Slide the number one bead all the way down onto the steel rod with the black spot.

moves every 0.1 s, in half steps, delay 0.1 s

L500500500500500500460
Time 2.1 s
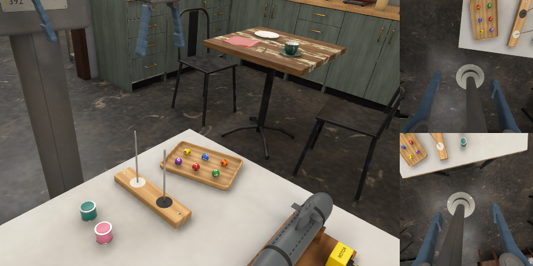C532 R403555417500600500432500427124e330503378 L475566461500600500432500427124e508509537

L507504485501500497460
L517512464499502496460
L533526431500506490500
L549540403501508484460
L560550383502510479460
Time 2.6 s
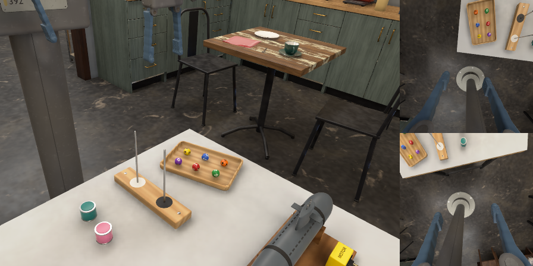C532 R403555417500600500432500427124e330503378 L477568456502600500431501428086e507508533

L565558372502512474460
L565564372502514472460
L563570373501516470478
L561576377501516470500
L560584383501514470500e452544389
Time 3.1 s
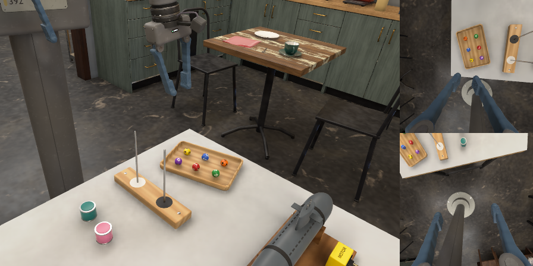C532 R403555417500600500432500427124e331503378 L490582427520598502426517435030e501509508

L557592390502514472500e449556394
L553596397502512474500
L541586415501510480500
L530568438500506486500e455536439
L518542463499504491500e471516462
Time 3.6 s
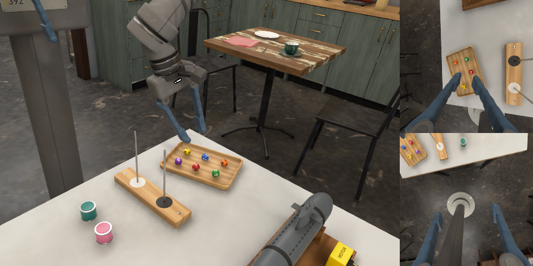C532 R403555417500600500432500427124e331503378 L501600406537593502425531442030e489520486

L509522482
hold
hold
hold
L501502502497500499500
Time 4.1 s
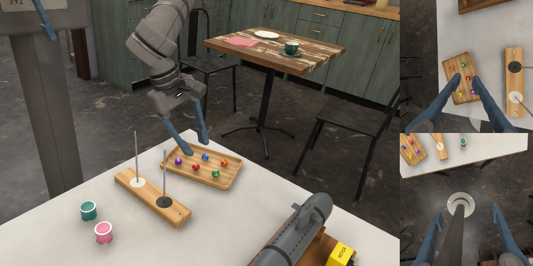C532 R403555417500600500432500427124e330503378 L502604402539592501425533443030e485522481

L501514509487502502500
L503528518472502505500
L504546524451504510500
L503554525436506513500
L500552517443506513500
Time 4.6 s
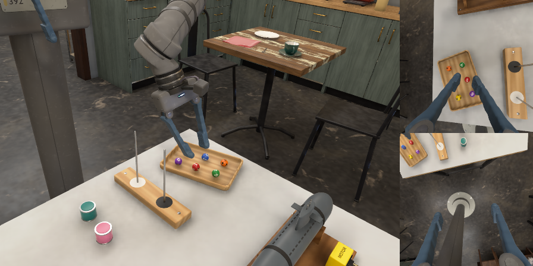C532 R403555417500600500432500427124e330503378 L503610405536592484423520439030e493525491

L500540510458504510500
L498524501477502506500
hold
L503504501496500501500
hold
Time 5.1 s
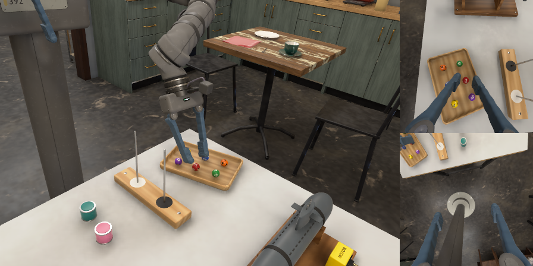C532 R403555417500600500432500427124e330503378 L503616406530587462421501438030e501536509

hold
hold
L501508497
L501516497
L501522494
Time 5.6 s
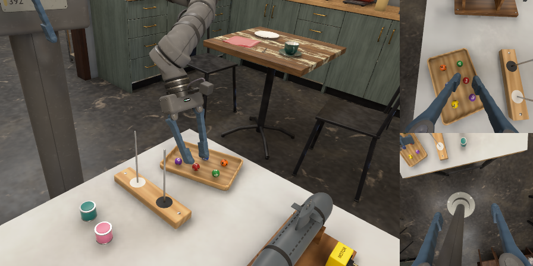C532 R403555417500600500432500427124e331503378 L503617406530587462421500438030e501536510

L503526493
L504524495
L504524495
L503516498
L503512498
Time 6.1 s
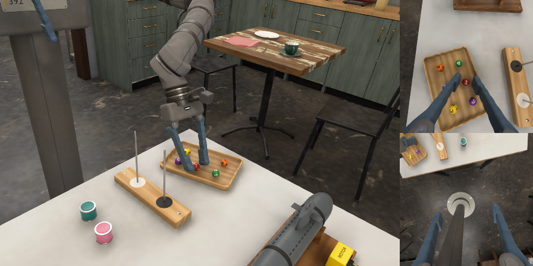C532 R403555417500600500432500427124e330503378 L504621405530587462421500438030e500539508

hold
L500502500500502500500
L500500500
L500500500500500500485
hold
hold
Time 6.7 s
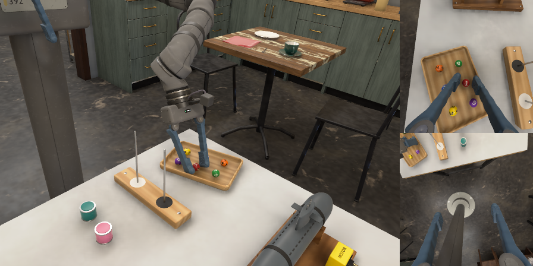C532 R403555417500600500432500427124e330503378 L504623405530587461421500439030e500540508

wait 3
L500500500500500500496
hold
hold
L497484502500500500490
L493466505498498504500
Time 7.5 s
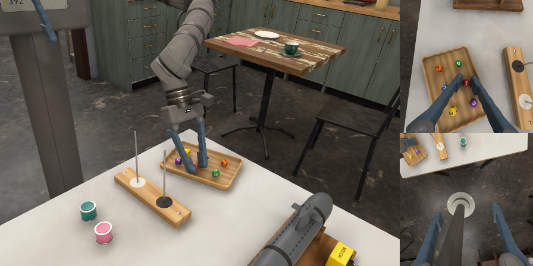C532 R403555417500600500432500427124e330503378 L504623405530587462421500438019e500540508

L491438504488486518500
L487420502476470536500
L485414496469456553500
L485416489466448563500
L485422481466446570500
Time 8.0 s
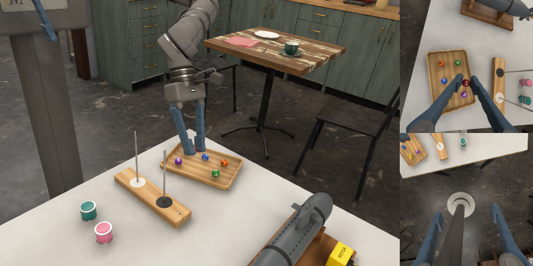C532 R403555417500600500432500427124e330503378 L501609405519587455436476427018e503537514

L486426476467446572500
L485432471471448574500
L487436468475448576500
L484442463479450578500e493542507
L484446460481452581500
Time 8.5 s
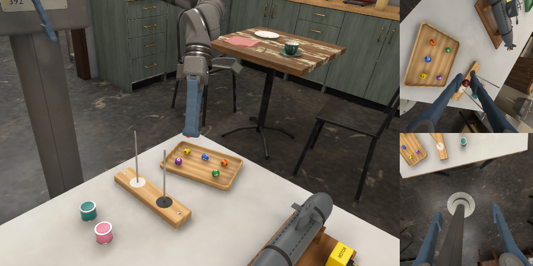C532 R403555417500600500432500427124e330503378 L498594400494580441491441420018e504541522

L481450455485454584500
L480454450488454584500
L478458444492458586500
L477462438494460587500
L475468432497464587500
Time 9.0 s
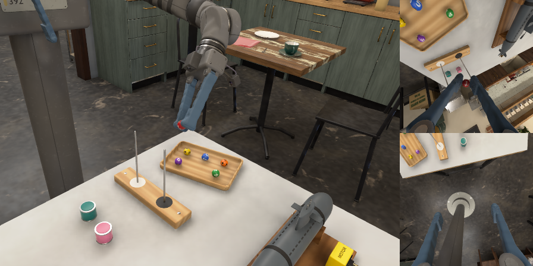C532 R403555417500600500432500427124e330503378 L494584390471565429553450432018e501550519

L471474430502466587500
L470482428503472578500
L470492433503478568500
L477502446503486547500
L484508463501492526500
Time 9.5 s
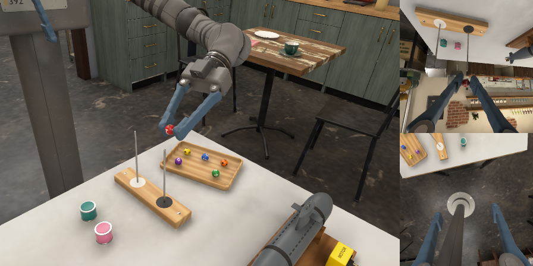C532 R403555417500600500432500427124e331503378 L487580376454545423584493446018e494557506

L492508479501496512500
L496506491
hold
hold
L500502500499500498500
hold
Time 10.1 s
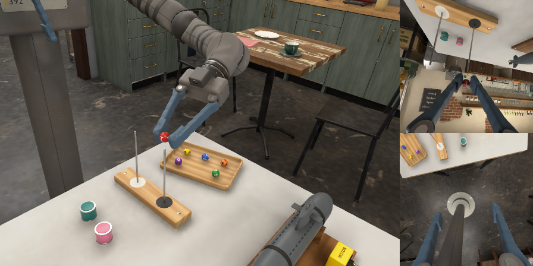C532 R403555417500600500432500427124e330503378 L486581372452542422585500448018e491559502

L500500500
hold
L500506500
L499516503503500498500
L499524503
L499522503
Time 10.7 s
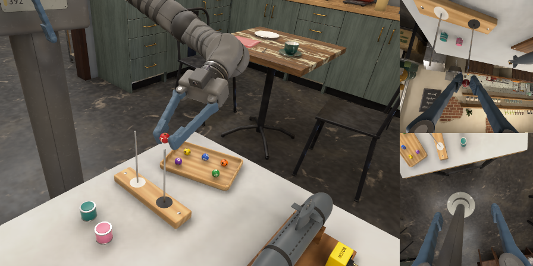C532 R403555417500600500432500427124e330503378 L486582372453542422585499448018e490559502

L501518502
L500514500
L500512500
L500512500
L500510500
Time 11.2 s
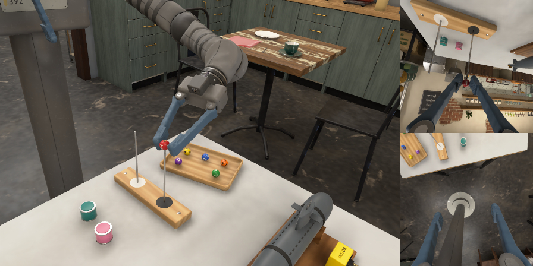C532 R403555417500600500432500427124e330503378 L486586372453543423585499448018e490560502

hold
hold
hold
L500504500
L500510500
L500518500
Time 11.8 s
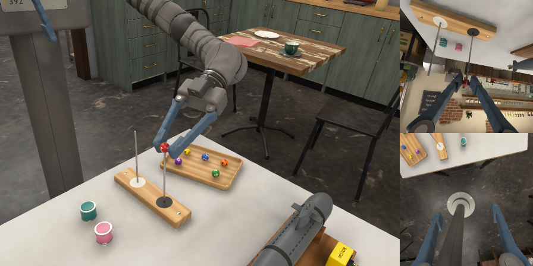C532 R403555417500600500432500427124e330503378 L486587372453543423585499448018e490561502

L500522500
L500526500
L500532500
L500544500
L500556500
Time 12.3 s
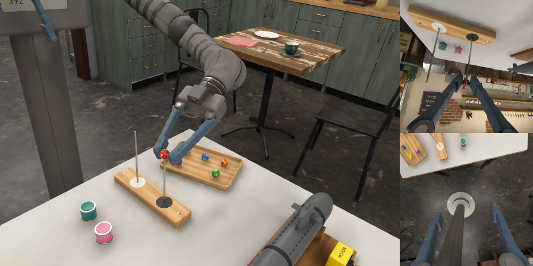C532 R403555417500600500432500427124e330503378 L486592372453543423585499448018e488563501

L500566500
L500574500
L500578500
L500576500
L500570500
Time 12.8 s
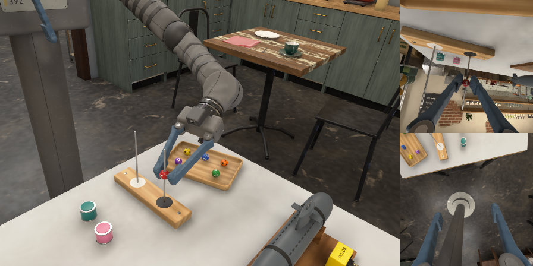C532 R403555417500600500432500427124e330503378 L486605372453543423585499448018e484567499

L500560500
L500540500
L501526502
L500512500
hold
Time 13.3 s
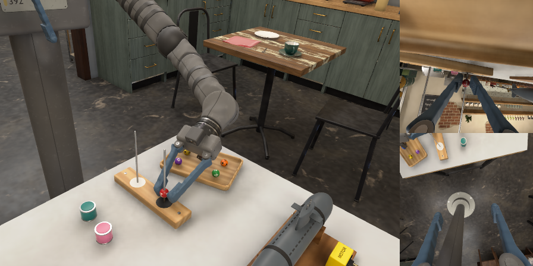C532 R403555417500600500432500427124e331503378 L486617372453543423585499448018e480570495

hold
hold
L500500500500500500512
hold
hold
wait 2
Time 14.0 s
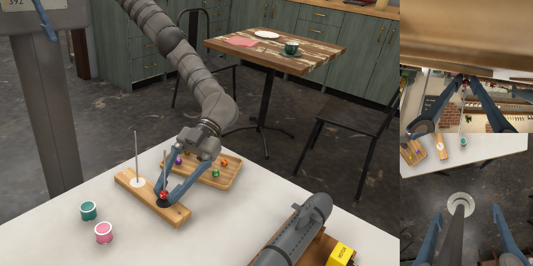C532 R403555417500600500432500427124e330503378 L486617372453543423585499448018e479570495

hold
L503496505
L509488516
L520474535500500500515
L533458558
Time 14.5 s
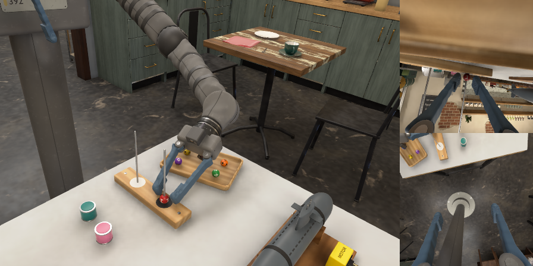C532 R403555417500600500432500427124e330503378 L486616374453543423585499448036e480570496

L544446577
L549440588
L543446580
L533460562
L520476540
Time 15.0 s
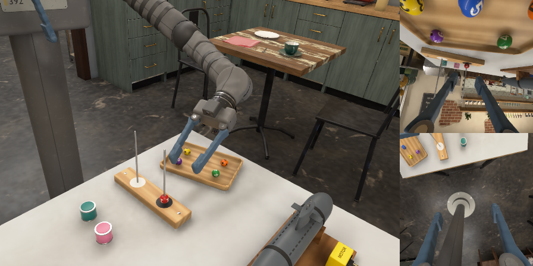C532 R403555417500600500432500427124e330503378 L495606387454543423586499448045e490569514

L511488519
hold
L501498502
hold
hold
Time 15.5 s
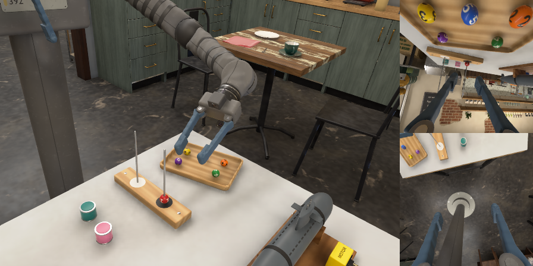C532 R403555417500600500432500427124e330503378 L498603392453543423585499448045e493568518

hold
hold
hold
hold
hold
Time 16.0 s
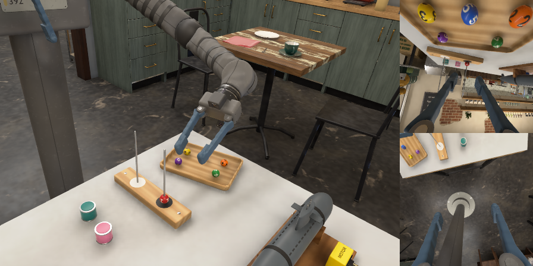C532 R403555417500600500432500427124e330503378 L498603392453543423585499448045e493568518

done
